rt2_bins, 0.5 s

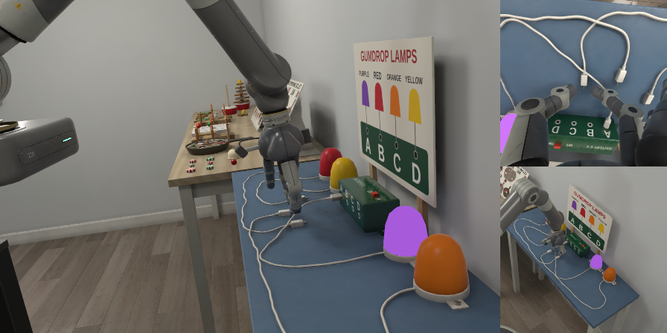R 604 199 65, 10 -1 -100, -21 98 -3, 22, tips 0 -24 176, 30 124 157, 0 22 178, -30 124 157. Camera 640 -732 400, -13 96 -25, 99 10 -12

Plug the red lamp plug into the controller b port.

0 143 130 104 128 129 128 218 128 128 128 128 128 128 128 128 128 128 128 128
